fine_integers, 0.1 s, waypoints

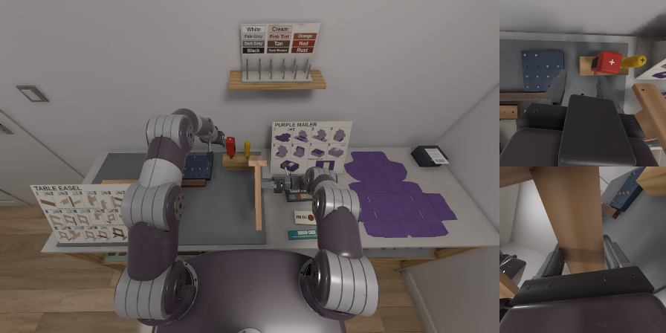R 497 -49 155, 2 100 -1, 68 -2 -74, 70. L 669 140 253, 48 -7 -87, -17 -99 -1, 58. Base. Head -1 53. Camera 19 -3 924, 60 -1 -80, -2 -100 0
49663,-4878,15499,-15096,-5718,-5935,6974,66912,13967,25255,29974,-2606,7800,5847,0,0,0,-223,9246

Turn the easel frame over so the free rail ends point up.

46553,-4364,16406,-15559,-2843,-2929,5942,65549,20908,22363,29967,-2658,7660,4346,-45,36,1,-139,9227
